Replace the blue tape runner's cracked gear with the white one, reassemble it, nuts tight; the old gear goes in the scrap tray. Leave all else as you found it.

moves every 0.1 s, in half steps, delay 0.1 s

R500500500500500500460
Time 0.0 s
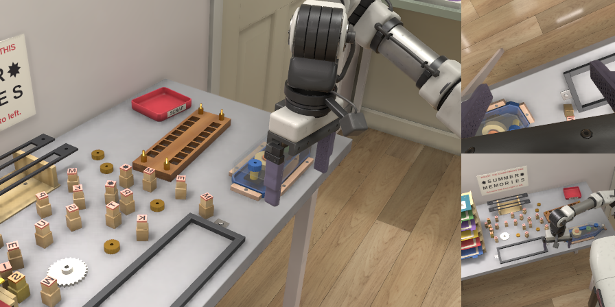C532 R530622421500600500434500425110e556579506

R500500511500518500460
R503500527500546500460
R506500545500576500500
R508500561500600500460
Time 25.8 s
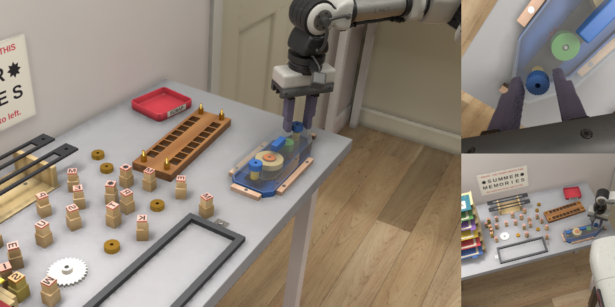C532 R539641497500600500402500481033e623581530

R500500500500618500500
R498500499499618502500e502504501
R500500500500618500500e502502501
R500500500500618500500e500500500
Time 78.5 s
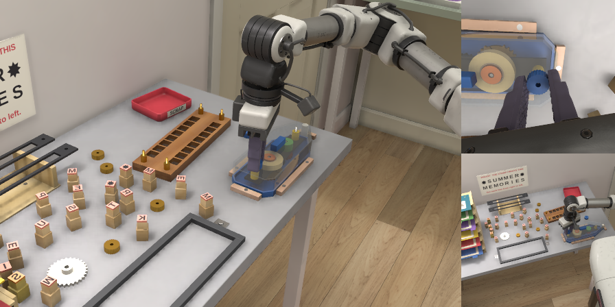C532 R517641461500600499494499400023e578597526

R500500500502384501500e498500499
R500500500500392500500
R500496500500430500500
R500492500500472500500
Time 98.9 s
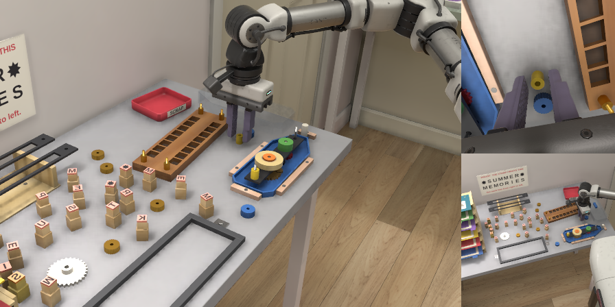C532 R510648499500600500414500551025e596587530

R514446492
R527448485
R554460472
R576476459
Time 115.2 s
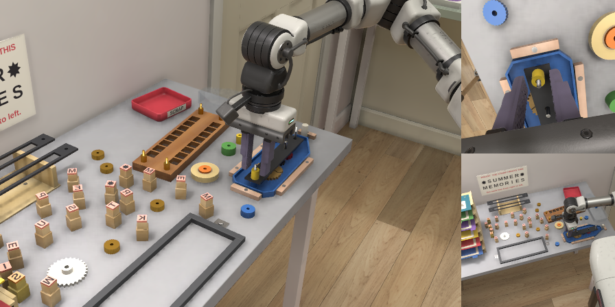C532 R517645461500600500414500550026e582583524

hold
hold
R502500501500500500483
hold
R500500500
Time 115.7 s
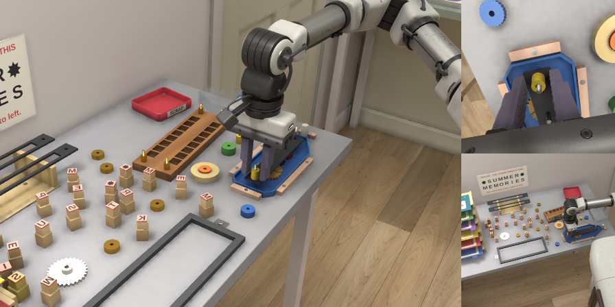C532 R517646461500600500414500550026e582583525

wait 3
R500500500500500500495
hold
hold
R500486500
R500472500
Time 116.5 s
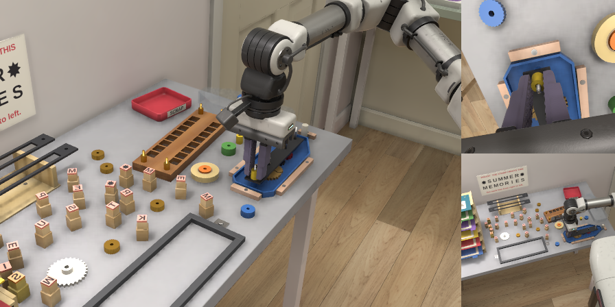C532 R517645461500600500414500550014e582583524

R500456500
R499450497
R488454487
R472466474
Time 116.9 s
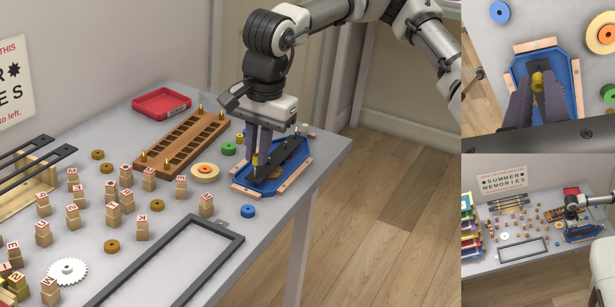C532 R516635459500600500414500551014e582579523

R450486457
R440508449
R450536457
R469556475500500500500
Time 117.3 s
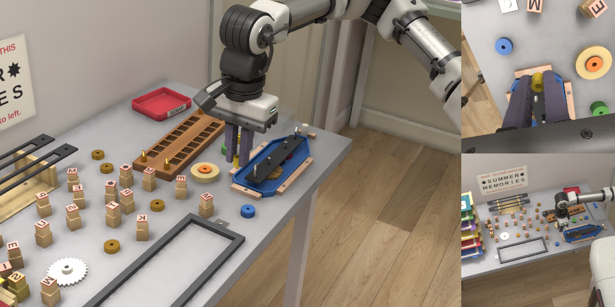C532 R506636451500600500414500550014e569578516

R487562489
R495556496
R498544499
R500532500
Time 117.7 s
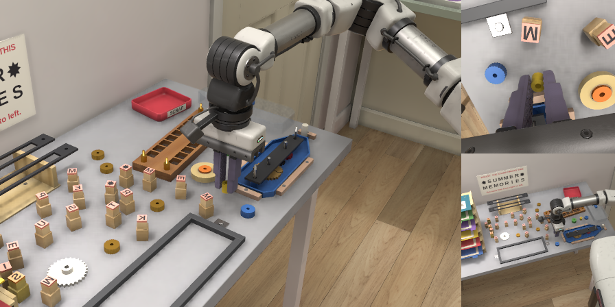C532 R504648450500600500414500551014e566583516

R500516500
R502506501
hold
hold
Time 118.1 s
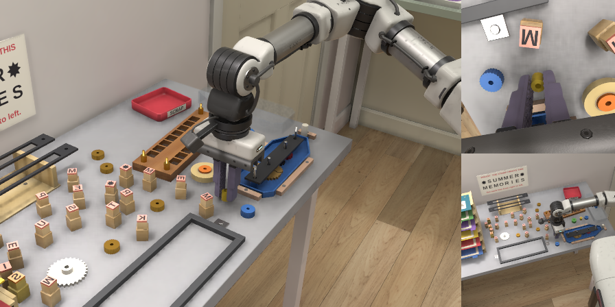C532 R505650450500600500414500550014e566584516

hold
R500502500
R500504500
R500506500
R500506500
R500508500
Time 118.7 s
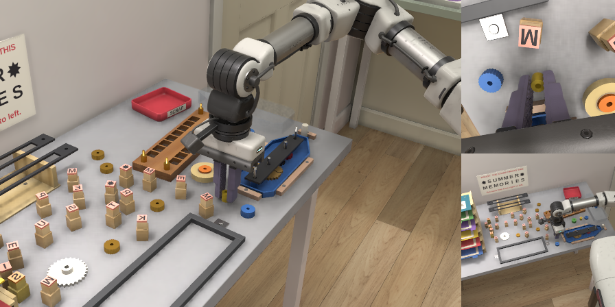C532 R505651450500600500414500550014e565585516

R498508499
R500500500
hold
hold
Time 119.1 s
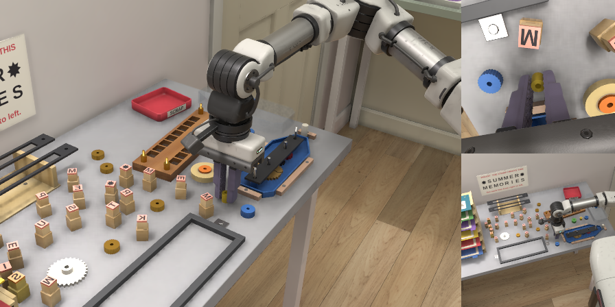C532 R505651450500600500414500550014e566585516

hold
hold
hold
R498500499500500500511
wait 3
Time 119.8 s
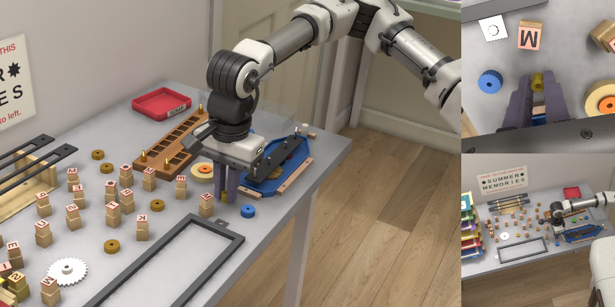C532 R504651450500600500414500550015e565585516

hold
hold
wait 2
R500482500
R500462500
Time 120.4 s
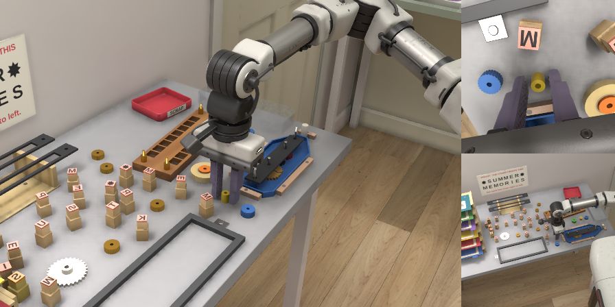C532 R504650450500600500414500550025e565584516

R502444501
R503440503500500500519
R515446517
R531458536
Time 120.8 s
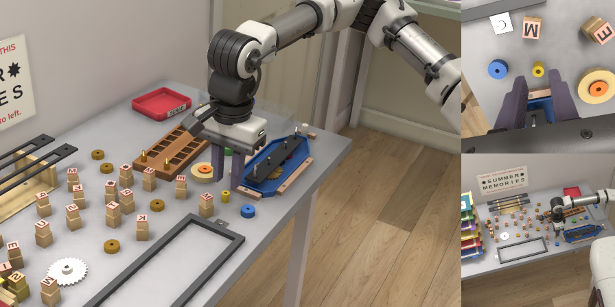C532 R505639451500600500414500550026e568579516

R553474561
R568490580
R573508584
R565520577
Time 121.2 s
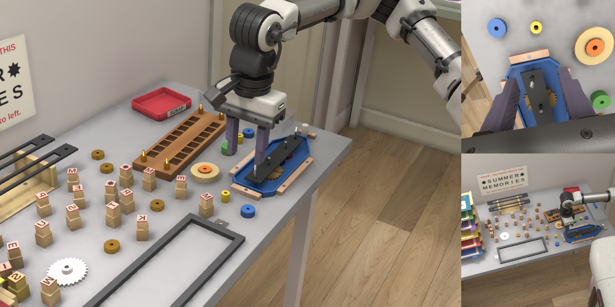C532 R516635463500600500414500551044e586579525

R542530551
R520534525
R506524507
hold
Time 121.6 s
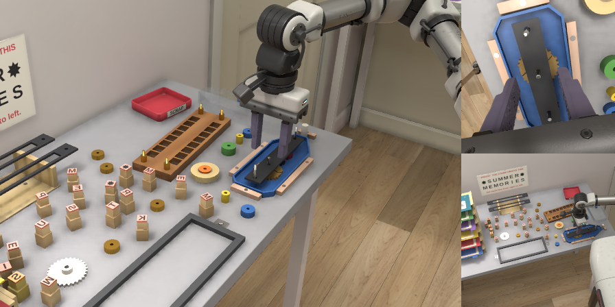C532 R524641472500600500414500550044e595583528

hold
hold
R500518500
R501532498
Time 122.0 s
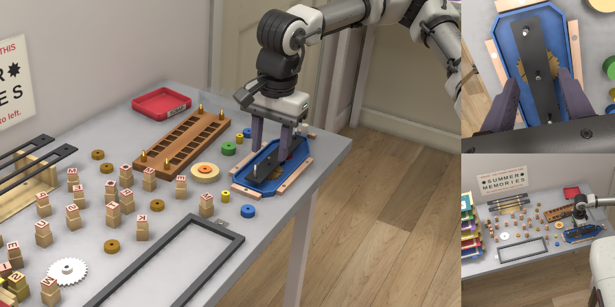C532 R524643472500600500414500551044e595584529

R501536498
R500526500
R500514500
hold
